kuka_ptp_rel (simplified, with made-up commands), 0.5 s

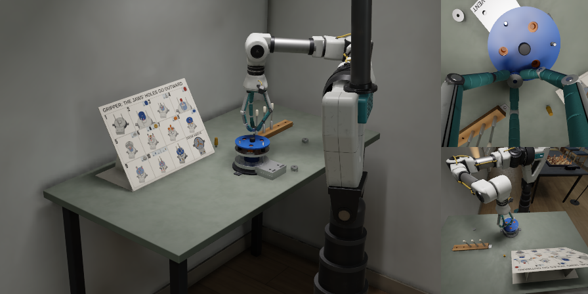R joints 72 88 -65 109 -90 93 -161, 410 -438 134, 1 0 -100, 100 1 1, 18, tips 0 -14 199, 13 8 199, -15 8 200. Torso joints 305. Base. Camera -204 1749 1043, 29 -87 -40, -95 -32 1

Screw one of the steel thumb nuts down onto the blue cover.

PTP_REL {A1 -0.29, A2 0.49, A3 -0.19, A4 0.34, A5 0.04, A6 -0.52, A7 -0.11}
GRIP(3.5)
SET_index({index_x -0.4, index_y 1.6, index_z 0.9})
SET_middle({middle_x 1.1, middle_y 0.8, middle_z 0.1})
